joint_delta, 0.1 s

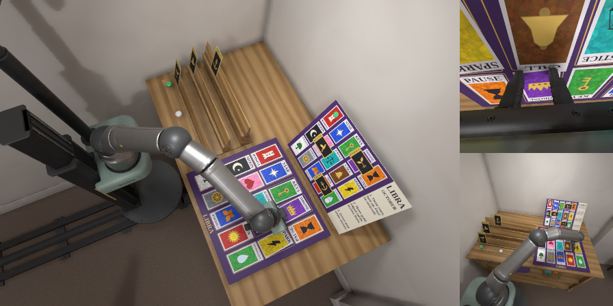R joints 38 55 -29 64 58 58 -82, 551 -528 828, 50 0 -87, 0 100 0, 34. Torso joints 391. Camera 301 -595 1860, 16 35 -92, 91 -41 0

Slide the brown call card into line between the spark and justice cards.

R497502500500501496504500
